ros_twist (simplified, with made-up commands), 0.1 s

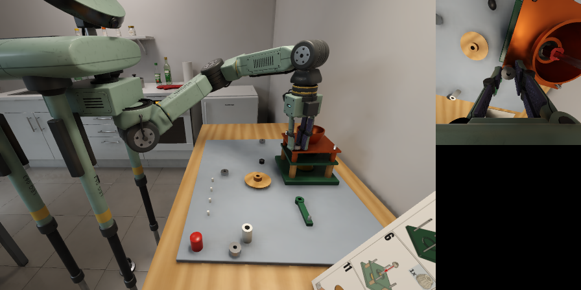R 746 -60 154, 0 0 -100, 95 32 0, 26. Base. Camera 551 -617 429, -7 89 -45, 100 6 -4

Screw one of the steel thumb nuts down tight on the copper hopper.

twist: {linear: {x: 0.005, y: 0.001, z: 0.002}, angular: {x: 0.00, y: 0.00, z: -2.16}}
gripper: {position: 0.017}
cmd_vel: {linear: {x: 0.000, y: 0.000}, angular: {z: 0.00}}
